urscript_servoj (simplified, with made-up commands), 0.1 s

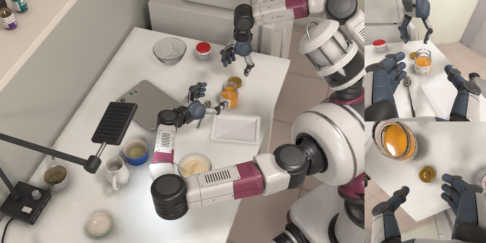R joints 148 2 59 67 127 73 -137, 715 21 103, 4 5 -100, 98 18 5, 69, tips 0 -44 145, 23 43 147, 0 43 147, -23 43 147. L joints 123 76 76 110 -14 -41 -1, 623 202 126, 24 -93 -26, -97 -25 -1, 84, tips 0 52 145, 23 -50 147, 0 -50 147, -23 -50 147. Torso joints 45. Camera -316 821 1379, 56 -29 -77, -53 -84 -7
right: servoj([2.5773, 0.0306, 1.0358, 1.1633, 2.2084, 1.2668, -2.3973])
right: rq_move(115)
right: set_thumb([0.000, -0.044, 0.145])
right: set_index([0.023, 0.043, 0.147])
right: set_middle([0.000, 0.043, 0.147])
right: set_ring([-0.023, 0.043, 0.147])
left: servoj([2.1532, 1.3340, 1.3312, 1.9202, -0.2433, -0.7087, -0.0111])
left: rq_move(85)
left: set_thumb([0.000, 0.052, 0.145])
left: set_index([0.023, -0.050, 0.147])
left: set_middle([0.000, -0.050, 0.147])
left: set_ring([-0.023, -0.050, 0.147])
set_torso([0.045])

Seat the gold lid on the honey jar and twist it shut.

right: servoj([2.5226, -0.0371, 1.0272, 1.0518, 2.2002, 1.3311, -2.4681])
right: rq_move(114)
left: servoj([2.0977, 1.2648, 1.3223, 1.8765, -0.2096, -0.6867, -0.0865])
left: rq_move(84)
